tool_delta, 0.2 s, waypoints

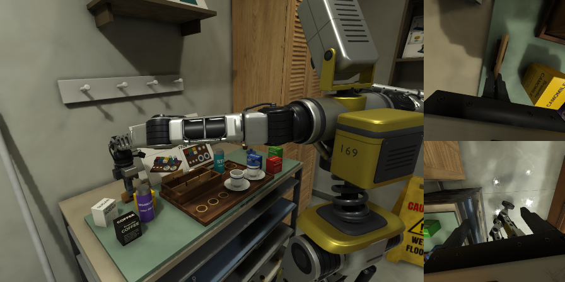R 637 304 962, 0 100 0, 81 0 -58, 110. L -346 450 749, 1 100 -1, 71 -1 -71, 4. Base. Camera 501, -1 31 95, 100 4 0

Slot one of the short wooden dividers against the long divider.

R500500500 L508506465500500493501 B500500500
